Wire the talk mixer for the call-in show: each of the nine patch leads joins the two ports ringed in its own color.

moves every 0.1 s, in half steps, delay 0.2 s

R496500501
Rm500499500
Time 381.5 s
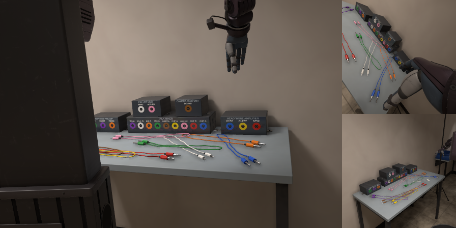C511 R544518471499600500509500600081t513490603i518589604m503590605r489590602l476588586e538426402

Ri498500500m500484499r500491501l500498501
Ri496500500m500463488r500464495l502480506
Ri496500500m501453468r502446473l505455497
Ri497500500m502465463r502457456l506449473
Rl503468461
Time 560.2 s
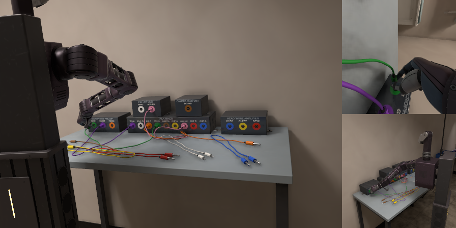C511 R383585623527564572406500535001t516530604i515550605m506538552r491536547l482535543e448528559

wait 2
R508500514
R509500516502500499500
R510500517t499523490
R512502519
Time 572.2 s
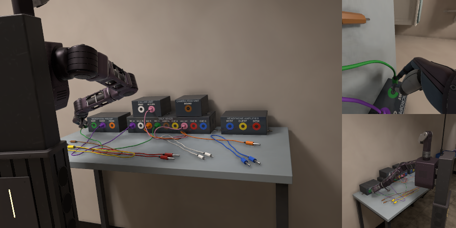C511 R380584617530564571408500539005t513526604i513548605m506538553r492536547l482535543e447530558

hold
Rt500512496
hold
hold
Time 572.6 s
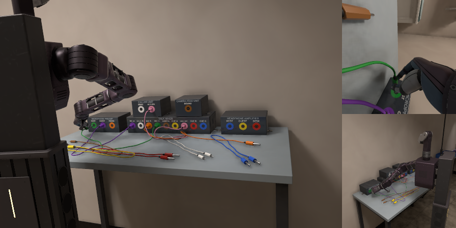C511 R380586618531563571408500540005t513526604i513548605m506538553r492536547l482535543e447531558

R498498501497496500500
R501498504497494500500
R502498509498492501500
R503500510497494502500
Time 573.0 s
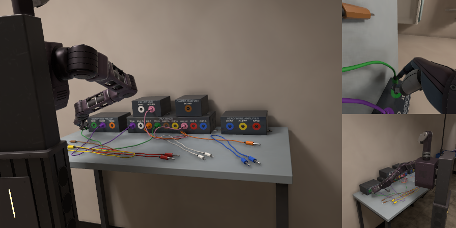C511 R381585619529564571407501537004t513526604i513548605m506538553r492536547l482535543e448530558

R504500512
R504498512
R504498515
R504498515
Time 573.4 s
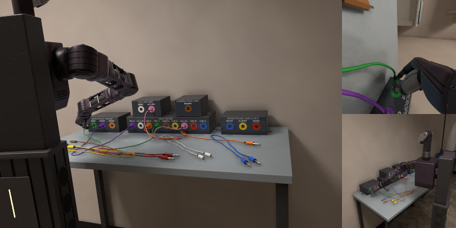C511 R382586621527565571406500535004t512526604i513548605m506538553r492536547l482535543e448529558

R504498515
R504498512
R503500510502500499500t500513496i502486495
R503500508t500515495i503484494
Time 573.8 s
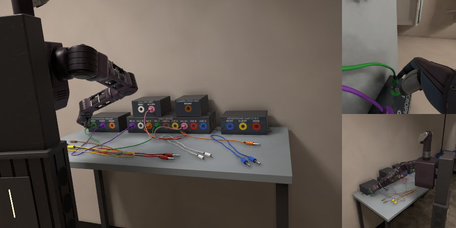C511 R382585623527566571406500535004t514526604i513548605m506538553r492536547l482535543e448529559

Rt500518494i504482492
Rt500520493i504480491
Rt500522492i504478490
Rt500524490i504478489
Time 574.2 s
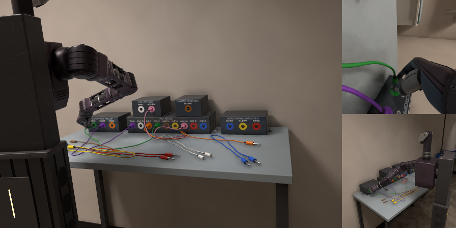C511 R382585624526565571406500535004t514526604i513547605m506538553r492536547l482535543e448529559

hold
hold
R503500508t500524490i503476488
R504500509i503477488
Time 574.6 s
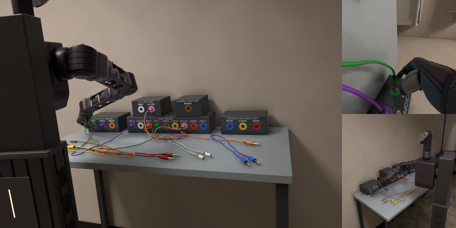C511 R382585624527565571406500535003t514527604i515548605m506538553r492536547l482535543e448529559

R506500511t500523491
Ri503478489
R506500511
Rt501521492i503480490
Ri503480491
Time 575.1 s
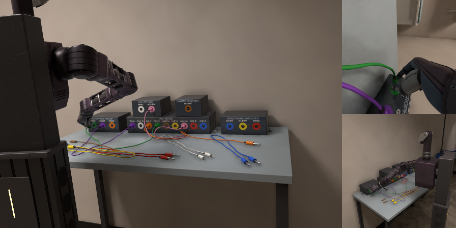C511 R383585625527565571406500535003t513527604i514547605m506538553r492536547l482535543e448528559

Rt501520493i503481491
hold
Rt501519493
Ri503482492
Rt501520492i503481491
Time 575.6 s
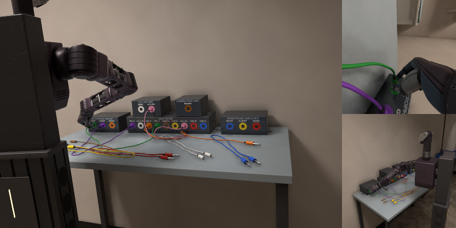C511 R383585625527565571406500535004t513526604i514547605m506538553r492536547l482535543e448528559

Rt501522492i504480491
Rt501522491i504479490
R504500505t501523491
R503500508
R507500512500500500500
R509500518500498500500e499486506
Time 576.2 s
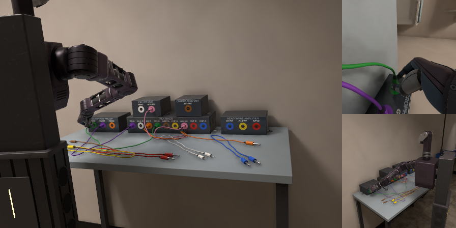C511 R383585625527565571406500535004t513526604i514547605m506538553r492536547l482535543e448528559

R512500523e496490505
R512500526e497494502
R514502525
Rt499523491i504478489
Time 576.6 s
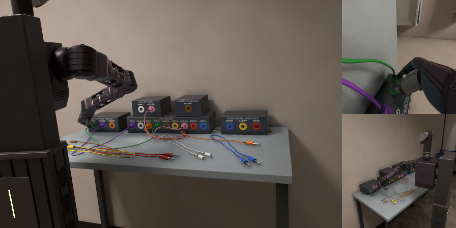C511 R383585626525566571406500533003t516526604i514547605m506538553r492536547l482535543e447527559

hold
R510504517t499524490i504477488
Rt499525490
Ri505477488
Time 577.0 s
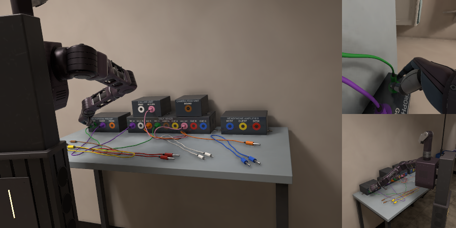C511 R383585627525566571406500533003t517527604i514547605m506538553r492536547l482535543e447527560

Rt498526489i504476487
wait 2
R508504514t498513496i502487495
R506504511t499500500i499500500
R503502508t500498500i499502500
R500502500500500500500t500496500i499504500
R494500489t499495500i500507500m500500502r500500501l500500501
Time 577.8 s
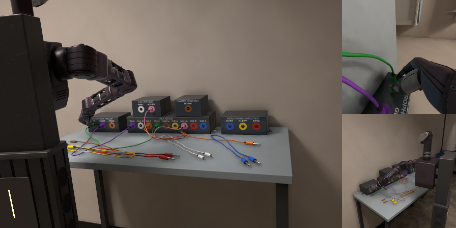C511 R384584628525566571406500534005t518526604i514548605m506538553r492536547l482535543e447527560

R490498480t496496500i499508500m500501503r500497503l501498503
R489498476503502498500t496500500i499505500m500499504r500498505l500499503
R490500473m499499506r500499503l501498503
R490502473503502498500t498501500r500500502l500499504
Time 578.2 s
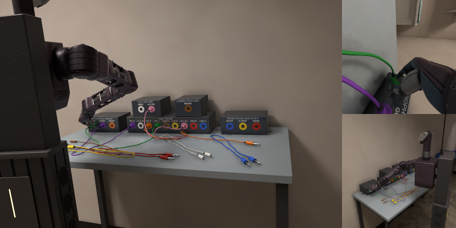C511 R383585626525566571406500534013t516521604i513555605m506538555r492534549l482534545e448527559

R491502474504502499500t499501500m500501503r500501503
R494502482m500500502r500500504
R496500488l500500501
Rl500500501
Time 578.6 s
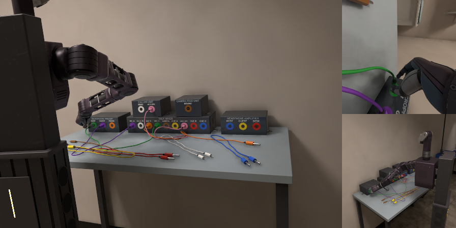C511 R381585621527563572406500535012t513522604i512557605m505537560r492534553l482533549e448530558

Rm500500501
Rm500500501
Rt499504500i500496500
Rm500500501
Rt500504500i501495500
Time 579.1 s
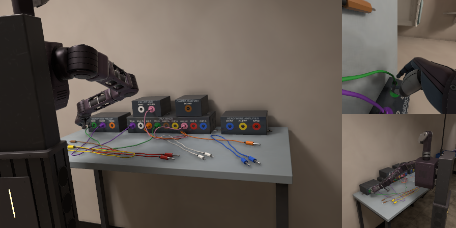C511 R381585620527563572406500535011t513523604i512556605m505537562r492534555l482533550e449530558

Rt500504500i501495500
Rt500504500i500495500
Rt500504500i500496500
Rt500502499i500497499
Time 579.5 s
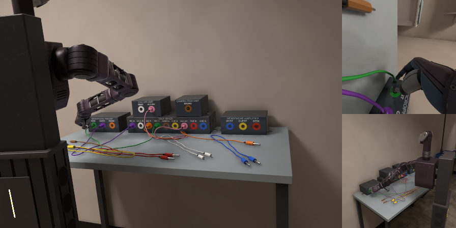C511 R381585620527563572406500535003t513528604i513550605m505537562r492534555l482533550e449530558

Rt501508497i502491497m500500498r500500499l501500499
R498500501t500503499i500496499m500500499r499500500l501500500
R502500506t501509497i501492497m500500498r500500498l500501499
R504500512t501505499i501496499m500500498l500500498
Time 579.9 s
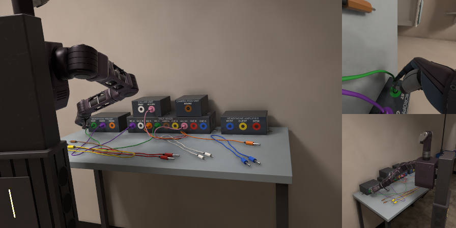C511 R381585620527563572406500535000t513532603i514545604m505537561r492534555l482533549e449530558

R509500518m500500497r500500498l500500498
R512502523r500501498l500500498
R514504529
R518504534t498506498i500495498
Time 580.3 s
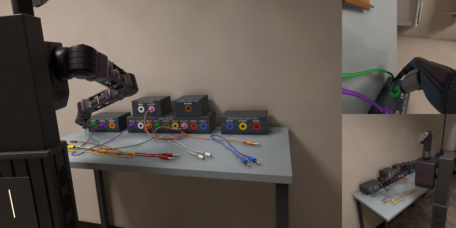C511 R381585621527563573406500535000t515532604i515544605m505537559r492534553l482533548e448530558

R520506537t498507497i500493497m500500499r500500499
R523508540
Rt494505499i500496499m500500499r500500499l500501499
R514514529t493502501i501497499
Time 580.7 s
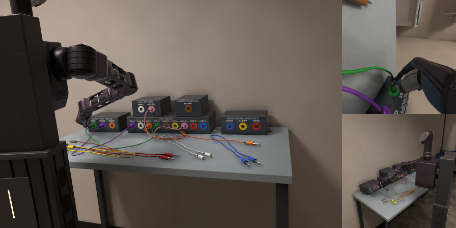C511 R382584622526564573406499534000t521533603i514544604m505537558r492534552l482533547e448529558

R510516523t492495502i500503500m500500502r500500501l501500501e497498502
R506516518t491489502i499510500m500500502r500500503l500500501
R501516512t491486503i499511501l500500501
R500514507t489485503i499512501m500500502l500500501
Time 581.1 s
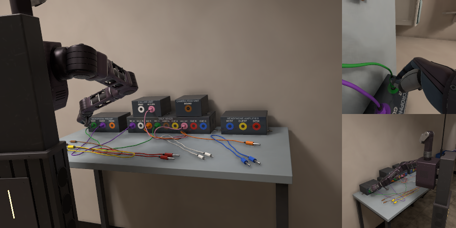C511 R383583623526564572406500535000t522535602i514547605m505537558r492534552l482534547e448528559

R501510504t489484503i499505500r500500502l500500501
R504508505t490484503m500500502l500500501
Rt494490501m500500502l500500501
Rt501501500l501499502
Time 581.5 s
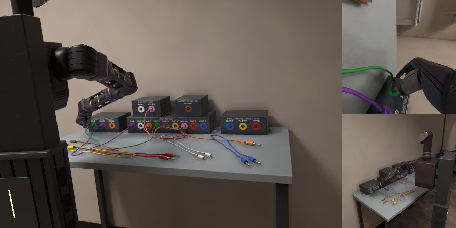C511 R382585623528563572407500536014t512521604i513558605m505537561r492534555l482534548e448529559

Rt503505499
Rt503505500l500500501
Rt502503500l500500501
hold
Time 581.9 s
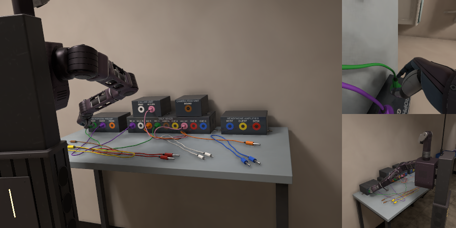C511 R382585623527563572406500535016t511519604i512558605m505537562r492534555l482533550e448529559

hold
R494500492
R492500486502500499500
R492500486
R494500489
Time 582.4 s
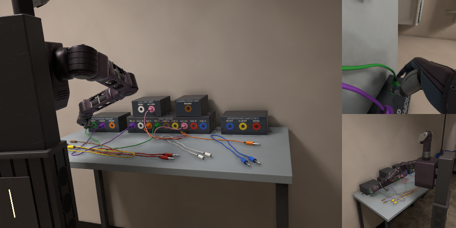C511 R382586622527563573406500535014t512521604i512558605m505537562r492534555l482533550e448530558

hold
hold
hold
Rt500505500i500496500
